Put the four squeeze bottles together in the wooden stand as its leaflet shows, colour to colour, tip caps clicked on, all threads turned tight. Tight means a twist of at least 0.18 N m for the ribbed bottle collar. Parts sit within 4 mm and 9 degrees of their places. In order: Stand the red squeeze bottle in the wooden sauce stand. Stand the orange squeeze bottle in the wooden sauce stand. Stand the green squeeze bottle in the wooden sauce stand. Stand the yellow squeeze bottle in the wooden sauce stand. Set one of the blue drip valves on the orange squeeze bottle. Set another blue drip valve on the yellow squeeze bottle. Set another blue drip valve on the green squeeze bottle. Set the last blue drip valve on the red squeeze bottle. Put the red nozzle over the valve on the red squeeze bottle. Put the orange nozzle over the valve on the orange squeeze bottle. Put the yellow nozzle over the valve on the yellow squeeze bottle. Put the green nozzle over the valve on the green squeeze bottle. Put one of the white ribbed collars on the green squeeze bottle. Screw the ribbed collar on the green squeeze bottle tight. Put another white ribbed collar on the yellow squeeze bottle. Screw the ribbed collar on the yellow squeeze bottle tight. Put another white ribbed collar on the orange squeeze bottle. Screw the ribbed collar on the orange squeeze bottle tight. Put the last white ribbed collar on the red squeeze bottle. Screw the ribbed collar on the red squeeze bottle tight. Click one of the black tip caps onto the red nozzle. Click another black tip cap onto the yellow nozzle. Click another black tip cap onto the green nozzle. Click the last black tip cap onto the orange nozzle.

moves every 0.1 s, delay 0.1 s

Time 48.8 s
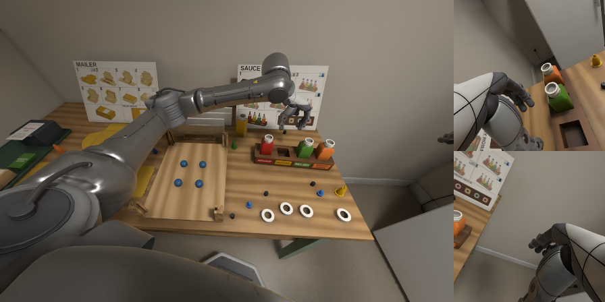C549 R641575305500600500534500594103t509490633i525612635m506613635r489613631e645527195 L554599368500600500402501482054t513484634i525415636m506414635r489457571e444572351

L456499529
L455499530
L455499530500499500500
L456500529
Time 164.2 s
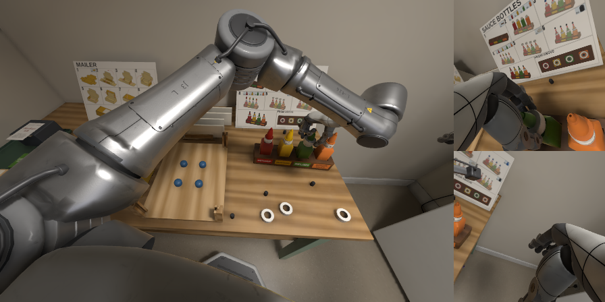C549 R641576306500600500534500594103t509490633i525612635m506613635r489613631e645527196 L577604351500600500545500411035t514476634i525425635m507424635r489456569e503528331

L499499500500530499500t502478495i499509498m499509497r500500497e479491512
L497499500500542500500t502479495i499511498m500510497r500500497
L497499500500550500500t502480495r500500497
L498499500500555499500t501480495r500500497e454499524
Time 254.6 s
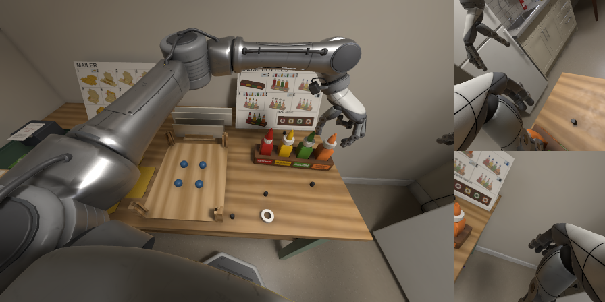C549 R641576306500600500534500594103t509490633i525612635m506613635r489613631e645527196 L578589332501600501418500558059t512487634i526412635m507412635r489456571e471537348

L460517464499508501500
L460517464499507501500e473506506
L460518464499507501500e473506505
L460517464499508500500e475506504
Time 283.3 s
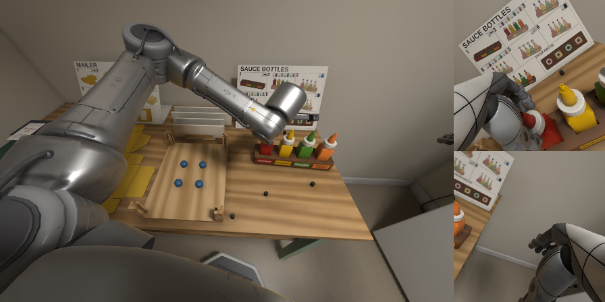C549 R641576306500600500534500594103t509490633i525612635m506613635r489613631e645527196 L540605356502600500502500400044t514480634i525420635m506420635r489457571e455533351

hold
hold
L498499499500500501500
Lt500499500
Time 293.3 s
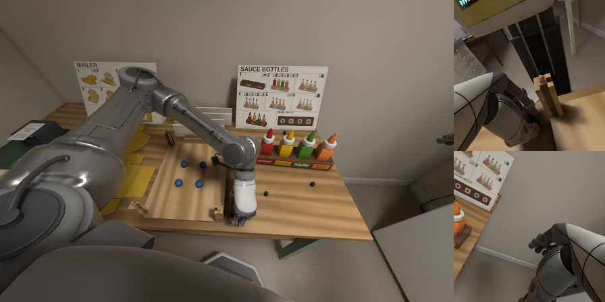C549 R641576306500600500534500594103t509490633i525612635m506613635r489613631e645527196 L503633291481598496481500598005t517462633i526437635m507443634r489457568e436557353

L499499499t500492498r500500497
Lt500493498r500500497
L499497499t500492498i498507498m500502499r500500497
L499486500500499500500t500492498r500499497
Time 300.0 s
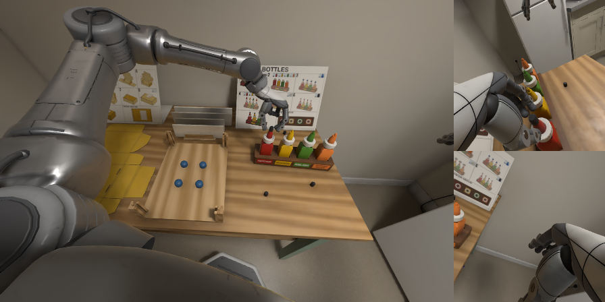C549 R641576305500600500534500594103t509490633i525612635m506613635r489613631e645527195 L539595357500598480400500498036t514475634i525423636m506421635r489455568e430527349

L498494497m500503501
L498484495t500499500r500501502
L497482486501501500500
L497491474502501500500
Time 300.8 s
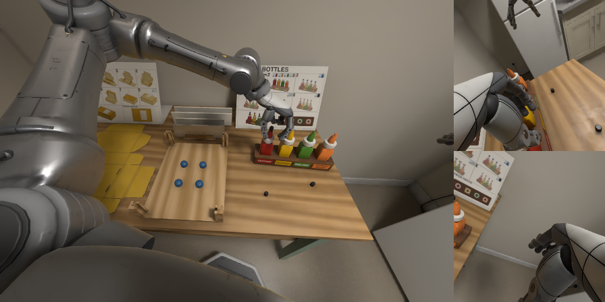C549 R641576306500600500534500594103t509490633i525612635m506613635r489613631e645527196 L537595334500599487400500504034t514474634i526424635m506424636r489457571e427519346

L494523448505505499500
L494528452505505499500
L494535458505505499500
L496541466505505499500
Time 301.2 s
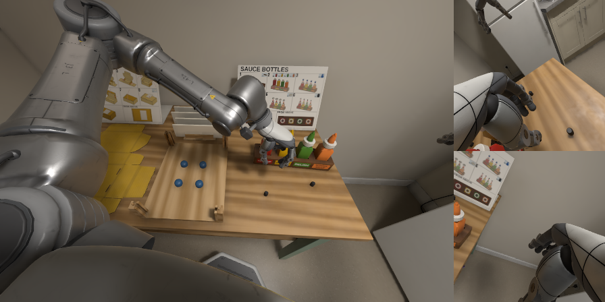C549 R641576306500600500534500594103t509490633i525612635m506613635r489613631e645527196 L535608316500600495401500511034t514474634i526424635m506424636r489457571e429529349

L497544476504505499500
L498543485503504499500
L498536493503502499500
L498527497
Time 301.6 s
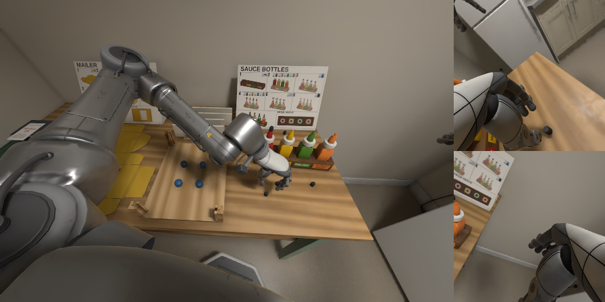C549 R641576306500600500534500594103t509490633i525612635m506613635r489613631e645527196 L535624311500600500401500515034t514474634i526424635m506424636r489457571e432549352

L498516499
L499507499
hold
hold
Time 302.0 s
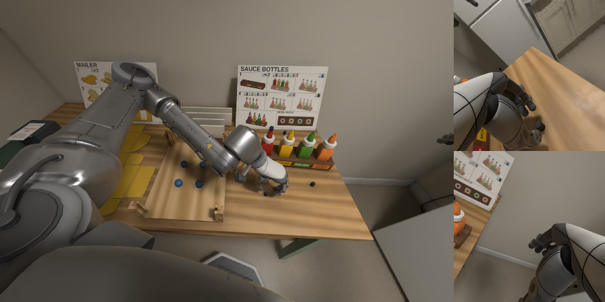C549 R641576306500600500534500594103t509490633i525612635m506613635r489613631e645527196 L535627311500600500401500515034t514474634i526424635m506424636r489457571e432554352

hold
L498506501t501496500i500503500m500504500
L498513501t501495500i500505500m500506500
L498515501t501495500m500506500e502508500
L498511499t501495500i500505500m500506500e503505500
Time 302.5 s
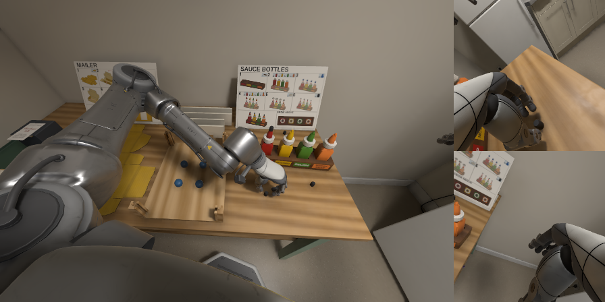C549 R641576306500600500534500594103t509490633i525612635m506613635r489613631e645527196 L534631311500600500401501515024t515470634i526429635m506430636r489457571e432557352

L499505499t501496500i500505500m500506500e501504500
L499502499t501496500i500505500m500506500e501502500
Lt501496500i500505500m500506499e501501500
Lt501496500i500505500m500506499
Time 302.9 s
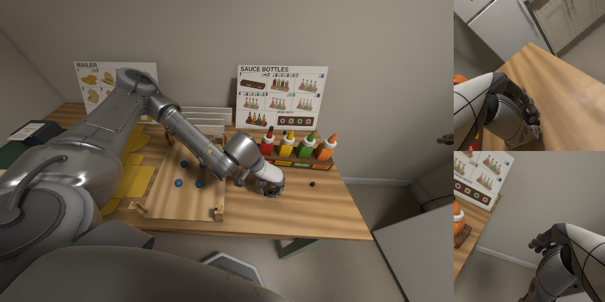C549 R641576306500600500534500594103t509490633i525612635m506613635r489613631e645527196 L534633311501600500401500515014t516465634i526434635m506436636r489457571e432558352

Lt501496500i500505500m500505500
Lt500498500m500504500
Lt500500499i500500499
Lt501494498i499503499m500502499
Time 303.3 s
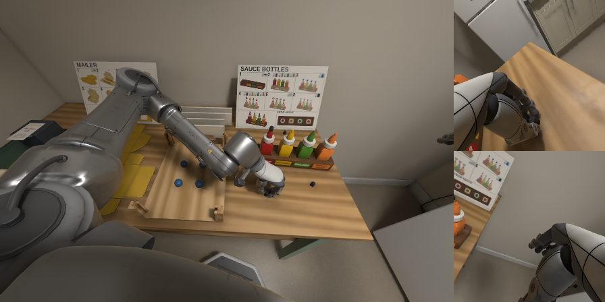C549 R641576306500600500534500594103t509490633i525612635m506613635r489613631e645527196 L534633311501600500401501515008t516463635i526438636m506441636r489457571e432558352

Lt501487496i499506498m500503498r500500497
Lt501488497
Lt501490497r500500497
Lt501491497m500503498r500500497
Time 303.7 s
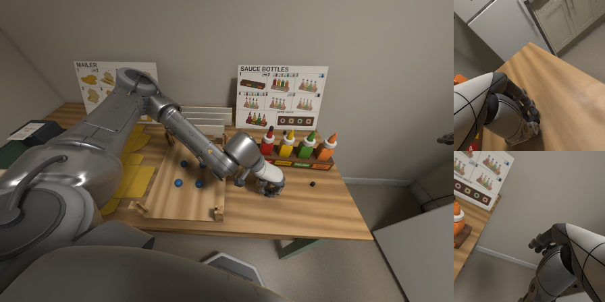C549 R641576306500600500534500594103t509490633i525612635m506613635r489613631e645527196 L534633311501600500401501515005t517461634i526437636m506442635r489456568e432558352

Lt501491497i498507497r500500497
Lt501490497r500500497
L499497499t501490497r500499497
L499487500t501489497i498508498r500499497
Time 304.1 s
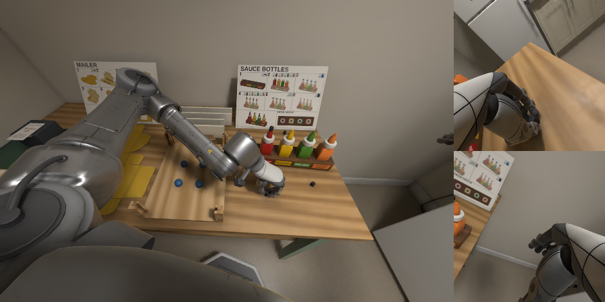C549 R641576306500600500534500594103t509490633i525612635m506613635r489613631e645527196 L534633311501600500401501515005t517461634i526437635m507442634r489456564e432558352

L500474502500499500500t501489497r500499497
L503462506500497500500t501489497
L507456513500495500500t501489497r500499498
L511456521500493501500t501489497
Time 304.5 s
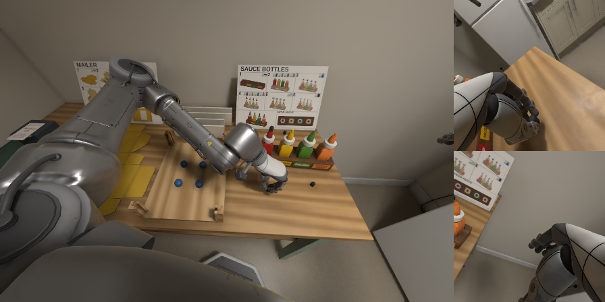C549 R641576306500600500534500594103t509490633i525612635m506613635r489613631e645527196 L536621313501600500401501513005t517461634i526437636m507442634r489455561e432545352

L514459527500492501500t501488496m500504498r499498499
L517462533500491500500t501488496i498509497
L519466536500490500500t501488496
L520469537500490500500t501487495i498510496e514471495
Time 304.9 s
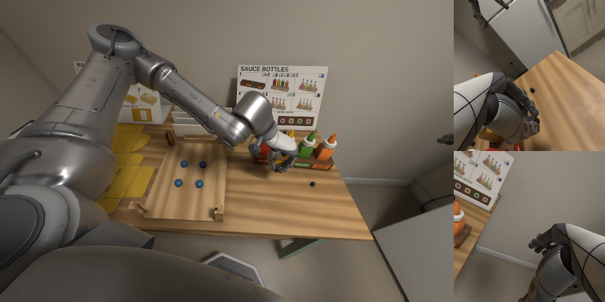C549 R641576306500600500534500594103t509490633i525612635m506613635r489613631e645527196 L543604328500600499400500499005t517461634i526437636m507442634r488453560e435530350

L521471538501491500500t501487495e516474495
L521472538501491500500t501487496e517478495
L520473538501492500500t501487496
L517476533501493500500t500487496
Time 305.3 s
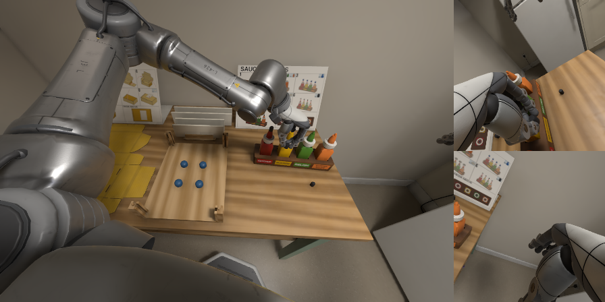C549 R641576306500600500534500594103t509490633i525612635m506613635r489613631e645527196 L552594342499600499401499487005t517461634i526437636m507442634r488453560e442520348

L514481528501495499500t501487496
L510491521501497499500t500487496
L506499513t500487496
L502502506t500487496
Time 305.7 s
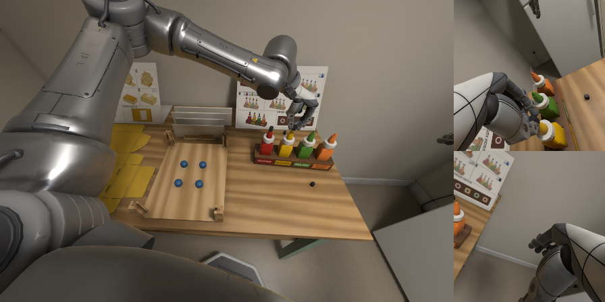C549 R641576306500600500534500594103t509490633i525612635m506613635r489613631e645527196 L558588352500600500402499481005t517461634i526437636m507442634r488453560e446518347

Lt500487496
Lt500487496
Lt500487496m500503499
Lt500487496
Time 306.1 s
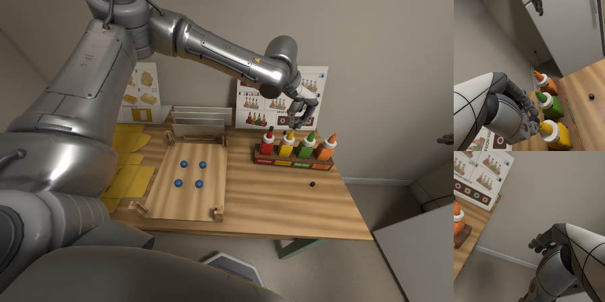C549 R641576305500600500534500594103t509490633i525612635m506613635r489613631e645527196 L558588354500600500402500481005t517461634i526437636m507442634r488453560e446519347

Lt500487496
L499501499t500487496
L499504499t500487496
L498507499t500487496
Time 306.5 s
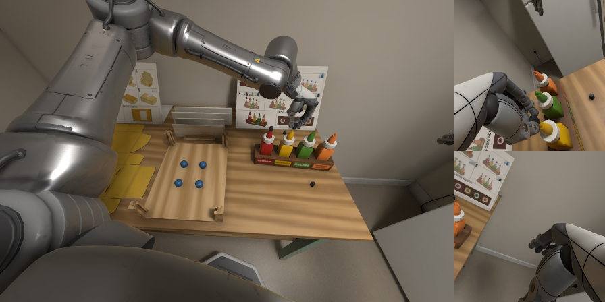C549 R641576305500600500534500594103t509490633i525612635m506613635r489613631e645527196 L558589354500600500402500481005t517461634i526437636m507442635r488453560e446519348

L498508500t500487496
L498508500t500487496
L498507499t500487496
L499505499t500487496
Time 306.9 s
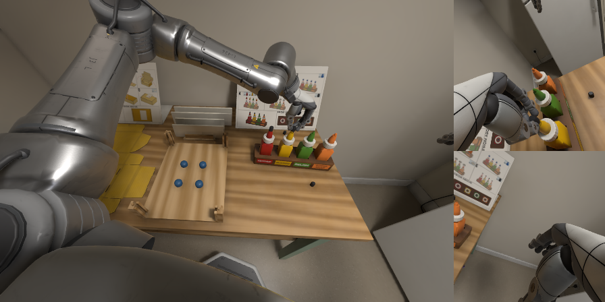C549 R641576305500600500534500594103t509490633i525612635m506613635r489613631e645527196 L558592354500600500402500481005t517461634i526437636m507442635r488453560e446522348

L499502499t500487496
Lt500487496
L498501499t500487496
Lt500487496
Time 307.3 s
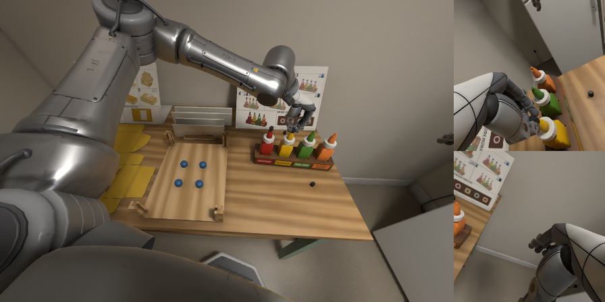C549 R641576305500600500534500594103t509490633i525612635m506613635r489613631e645527196 L558593354500600500402500481005t517461634i526438635m507442635r488453560e446522349

Lt501480492i498512495m499506497
Lt502477491i497513495m499507496
L499502499t502477491i497514495m499508497
L499503499t501478491i497515494
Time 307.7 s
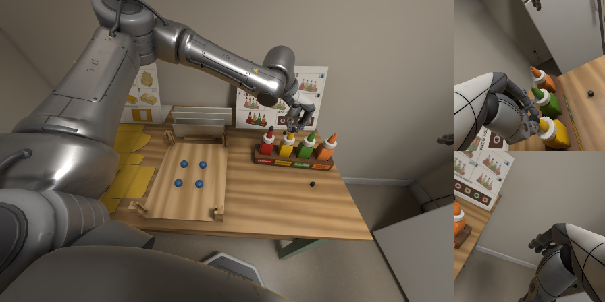C549 R641576306500600500534500594103t509490633i525612635m506613635r489613631e645527196 L558593354500600500402500481002t517460634i526437636m506445633r488453560e446522349

L498504499t501478491i497516494m500504498e504500500
L498505500t501478491
L499505500t501479492m500501500
L499506499t501480492i496517493m500501500
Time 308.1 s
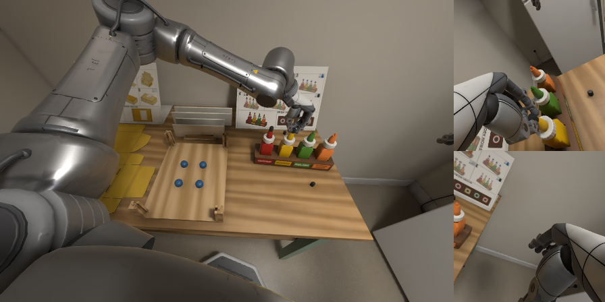C549 R641576306500600500534500594103t509490633i525612635m506613635r489613631e645527196 L558594354500600500402500481000t517458633i527437636m506447632r488453560e447522349

Lt501480492
Lt501480492
Lt501480492i495516494
Lt501479492m500500501
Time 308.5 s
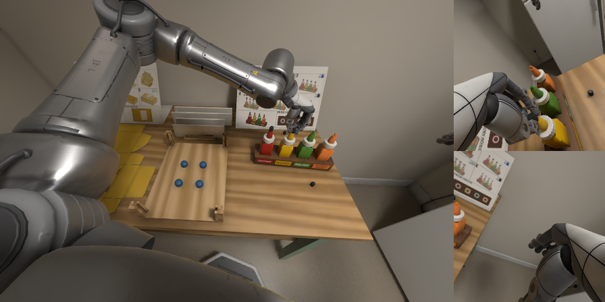C549 R641576306500600500534500594103t509490633i525612635m506613635r489613631e646527196 L558595354500600500402500481000t517458633i528438635m506447632r488453560e447522349

Lt501479492
L499503500t500490496i497508497
L499501500t500501500i500501500m500500499
L499499500i500500499
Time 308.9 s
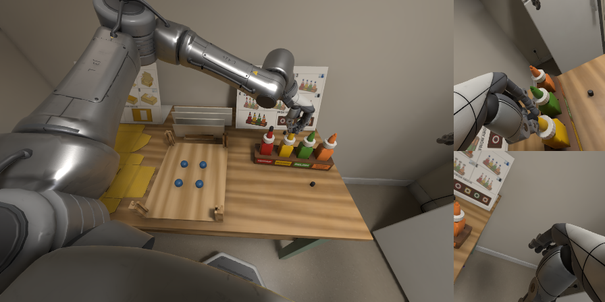C549 R641576306500600500534500594103t509490633i525612635m506613635r489613631e646527196 L558594354500600500402500481002t517460633i528437636m506448632r488453560e447522349

Lt500501500m500499500
L498499499i500499500m500498501
Li500499500m500497501
Lt499504500i500495500m500492501
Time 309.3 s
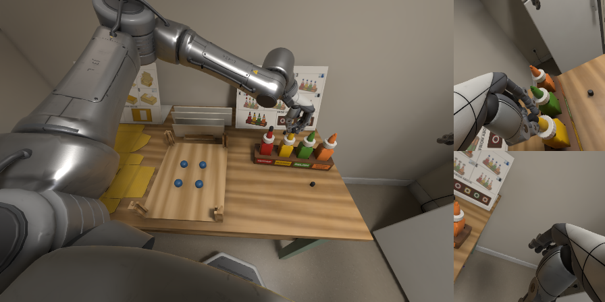C549 R641576305500600500534500594103t509490633i525612635m506613635r489613631e645527196 L558594354500600500402500481004t517461633i528435636m506446632r488453560e447522348

Lt498509500i499492499m501483501r500502505
L499500499t498512500i499489499m501476502r500501505
Lt498510501i498492500m501481502r500501506
Li498497500m500493501r501501506
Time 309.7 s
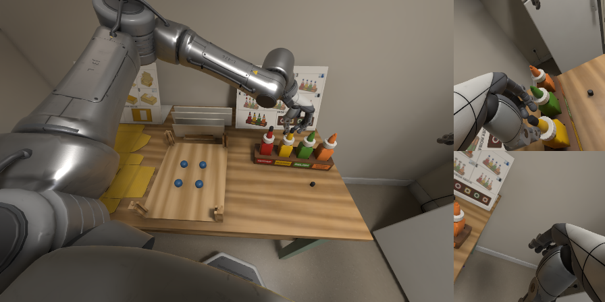C549 R641576305500600500534500594103t509490633i525612635m506613635r489613631e645527196 L558595354500600500402500481034t515473634i526424635m507422635r489455566e447522349

Li499500501m500501501
L499497500r500502504
L499489501r500501502
L501483505
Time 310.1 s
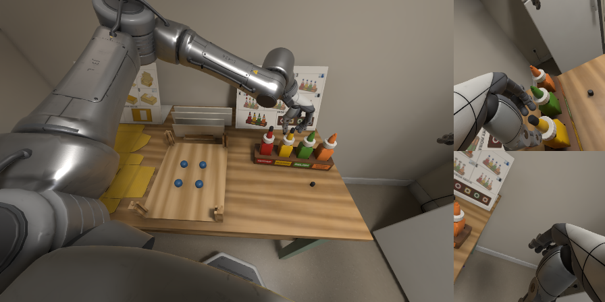C549 R641576305500600500534500594103t509490633i525612635m506613635r489613631e645527195 L558593354500600500402500481035t514475635i526424636m507424635r489457571e447521348

L504490513501501500500
L507502521502503500500
L510515530503504500500
L512523536504505500500
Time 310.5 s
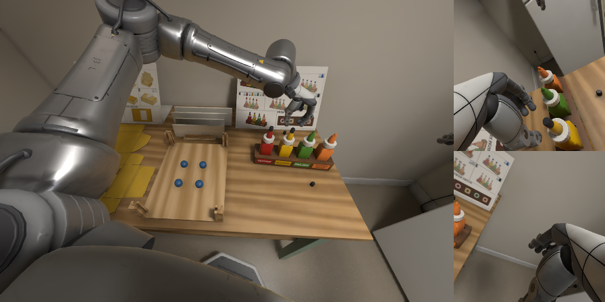C549 R641576306500600500534500594103t509490633i525612635m506613635r489613631e645527196 L562593363500600502401500485035t514475635i526424636m507424635r489457571e450523349

L513527538506507500500e525525505
L513527538507508500500e526527504
L513528538507508500500e527531503
L513530537507508500500e528533501
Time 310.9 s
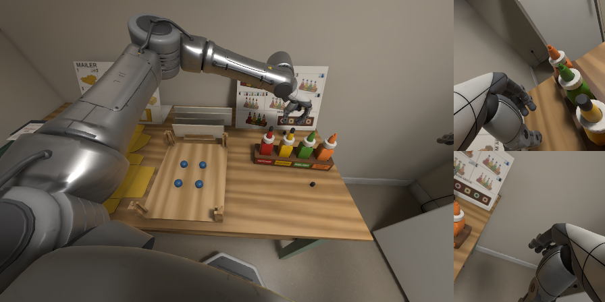C549 R641576305500600500534500594103t509490633i525612635m506613635r489613631e645527195 L568606381500599511400500497035t514475635i526424636m507424635r489457571e460534350

L512533534506507500500
L510535530506506500500
L507535523505505500500
L504532515504504500500
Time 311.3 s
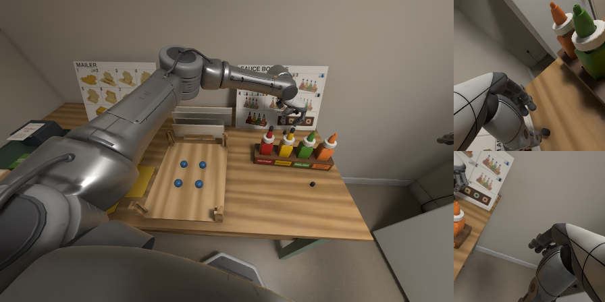C549 R641576305500600500534500594103t509490633i525612635m506613635r489613631e645527195 L573621393500599517400499506034t514475635i526424636m507424635r489457571e470548349

L501525507503502499500
L499518502
hold
L499502499501500500500
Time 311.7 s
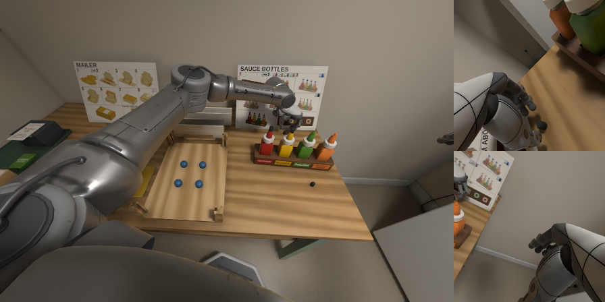C549 R641576305500600500534500594103t509490633i525612635m506613635r489613631e645527195 L573627394501598519400500507034t514475635i526424636m507424635r489457571e472555349

hold
hold
L498506500t501496500i500504500m500502500
L498513501t501493500i500506500m500505500e507509497
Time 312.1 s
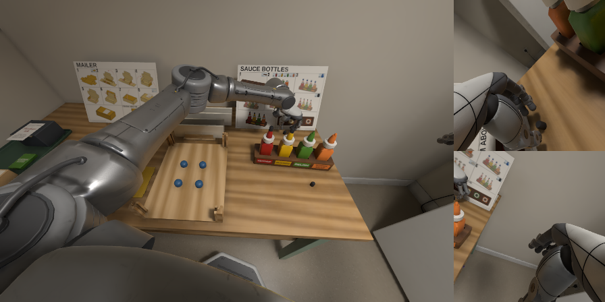C549 R641576305500600500534500594103t509490633i525612635m506613635r489613631e645527195 L573629394501598519400500507031t515473635i526426636m507425635r489457571e472555349

L498515501i500507500m500505500
L499510501t501495500i500507500m500505500
L499505499t501495500i500507500m500505500
Lt501495500i500507500m500505500
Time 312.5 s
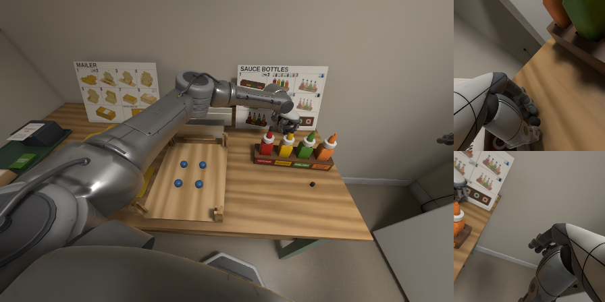C549 R641576305500600500534500594103t509490633i525612635m506613635r489613631e645527195 L573633395501598519400500507016t516466635i526435636m507432636r489457571e474558348

Lt501495500i500507500m500505500
Lt501495500i500507500m500505500
Lt500499500i500504499m500506500
Li499502499m500506500
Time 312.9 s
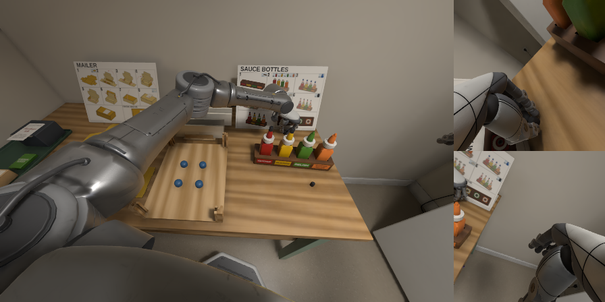C549 R641576305500600500534500594103t509490633i525612635m506613635r489613631e645527195 L573633395501598519400500507009t516463635i527439637m507438636r489457571e474558348

Lm500506499
Lt501493498i499505499m500501499
Lt502487496i499507498m500502498r500500498
Lt502482494i498510497m499504497r500500497
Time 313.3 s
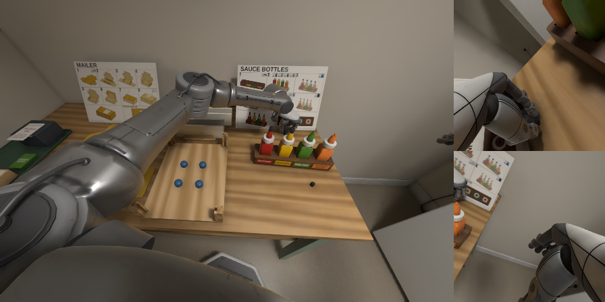C549 R641576305500600500534500594103t509490633i525612635m506613635r489613631e645527195 L573633395501598519400500507007t516463635i526440636m507440635r489457571e474558348

Lt502483495m499506497r500500497
Lt501484495r500500497
Lt501485495r500500497
Lt501485495i498510496r500500497
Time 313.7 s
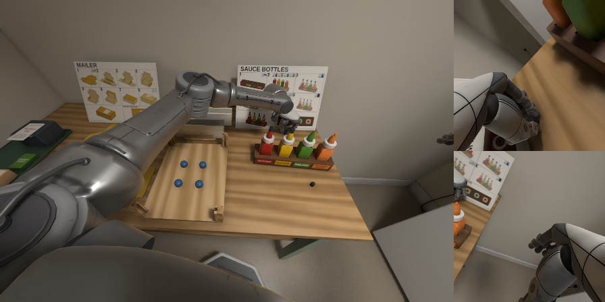C549 R641576305500600500534500594103t509490633i525612635m506613635r489613631e645527195 L573633395501598519400500507005t517462634i526440636m506440635r489456567e474558348

L499497499t501485495r500499497
L499485498t501485495r500499497
L499470496t501485495r500499497
L499456488500498500500t501485495r500499497
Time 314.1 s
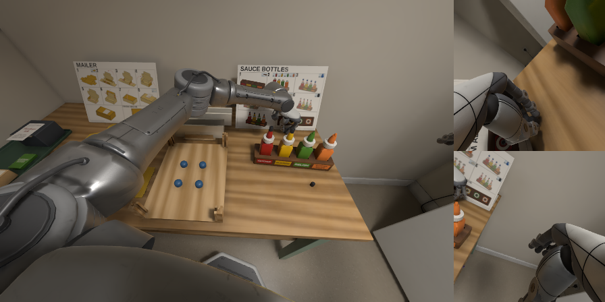C549 R641576305500600500534500594103t509490633i525612635m506613635r489613631e645527195 L573628394501598519400500507005t517461634i527441636m506440635r489455563e472555349

L500451479500496500500t501485495e492461502
L501451469500495500500t501485495r500499499e492456500
L502455462500495500500t501485495r500499499e491457497
L503460456499495500500t501485495
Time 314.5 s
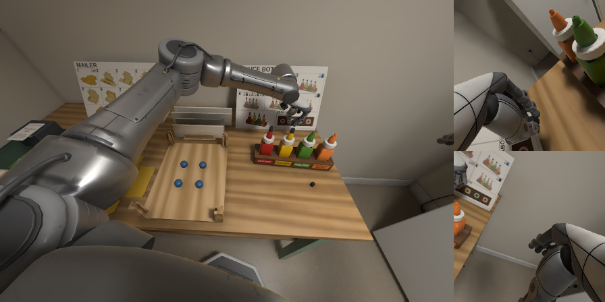C549 R641576305500600500534500594103t509490633i525612635m506613635r489613631e645527195 L574608383500598520400500500005t517461634i527441636m506440635r489454560e467536349

L503463454499495500500t501485495i497510496
L503466452499495500500t500485495
L503468452500495500500t500485495
L502472455500496500500t500485495e504476492
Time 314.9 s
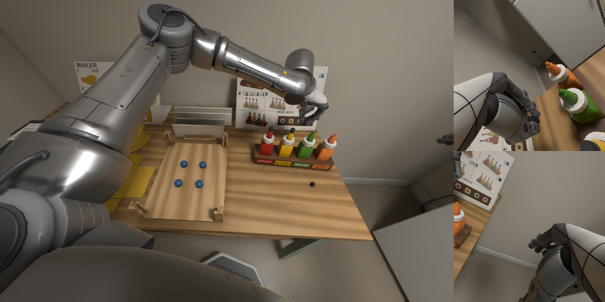C549 R641576305500600500534500594103t509490633i525612635m506613635r489613631e645527195 L576594364499598520400500493005t517462634i527441636m506440635r489454560e465524347

L502476461499497500500t500485495
L501487471499498501500t500485495
L500497481t500485495
L500501490t500485495
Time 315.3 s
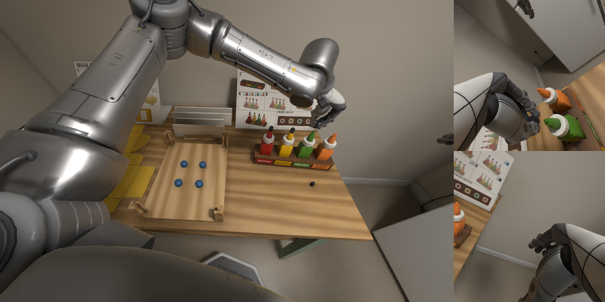C549 R641576306500600500534500594103t509490633i525612635m506613635r489613631e645527196 L577588352497598519401499490005t517462634i527441636m506440635r489454560e466518345

Lt500485495
Lt500485495
Lt500485495
L498500499t500485495
L498502499t500485495
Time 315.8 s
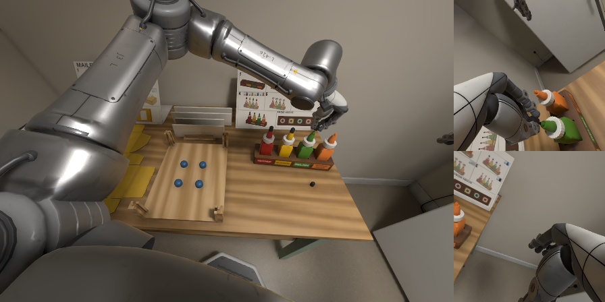C549 R641576306500600500534500594103t509490633i525612635m506613635r489613631e645527196 L577588351497598519401499490005t517462634i527441636m506440635r489454560e466518345

L497505499t500485495
L497507499t500485495m500504498
L498508499t500485495
L499508499t500485495
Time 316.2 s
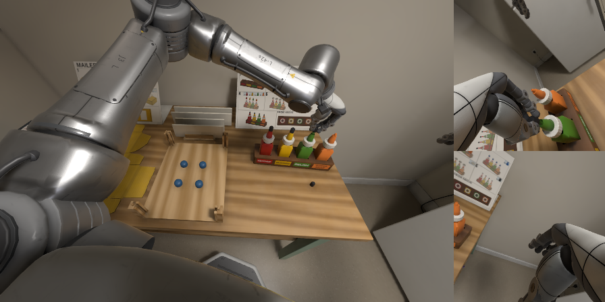C549 R641576306500600500534500594103t509490633i525612635m506613635r489613631e645527196 L576591350497598519401499490005t517462634i527441636m506440635r489454560e466520345

L499507499t500485495i496511496
L498504499t499489497i497509497m500503499
Lt499489497
Lt499488496
